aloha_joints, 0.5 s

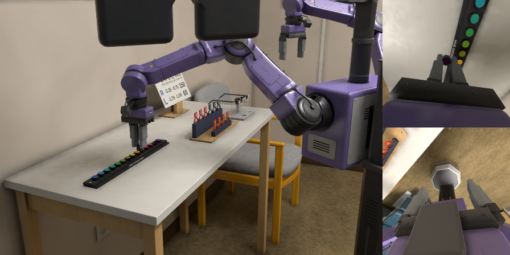R joints 149 24 70 84 95 130 -170, 416 -80 1095, 0 0 -100, 0 -100 0, 94. L joints 139 13 -60 80 54 -83 -104, 396 633 876, 0 0 -100, 86 50 0, 19. Torso joints 558. Base. Camera -726 1169 1309, 80 -53 -30, -56 -83 -2
[2.433, 0.233, -1.053, 1.393, 0.950, -1.452, -1.812, 0.21, 2.594, 0.412, 1.221, 1.458, 1.650, 2.265, -2.975, 1.00, 0.558, 0.000, 0.000, 0.000]

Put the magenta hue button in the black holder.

[2.348, 0.060, -0.874, 1.373, 1.006, -1.448, -1.576, 0.00, 2.593, 0.412, 1.221, 1.458, 1.650, 2.265, -2.975, 1.00, 0.557, 0.000, 0.000, 0.000]
